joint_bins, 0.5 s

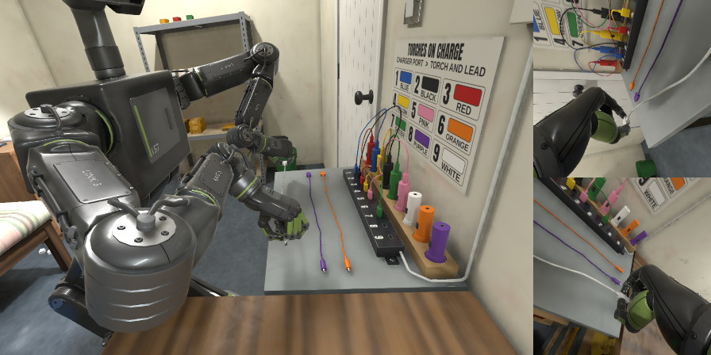R joints 74 41 -96 135 29 -100 91, 394 -139 862, 8 -17 -98, 100 -2 8, 1, tips 17 35 106, 19 57 107, 6 44 65, -10 42 58, -22 41 53. L joints 105 29 -139 137 44 -107 106, 364 268 872, 1 69 -73, -99 -7 -8, 5, tips 13 -33 124, 15 -60 126, 7 -45 65, -10 -42 58, -22 -41 52. Torso joints 383. Base. Camera 446 -584 1241, -16 88 -44, 99 12 -11

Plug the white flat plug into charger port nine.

116 134 148 114 99 151 166 0 128 128 128 128 128 128 128 128 128 128 128 128 128 128 128 133 145 149 120 134 137 144 0 128 128 128 128 128 128 128 128 127 127 128 127 128 128 127 128 128 128 128
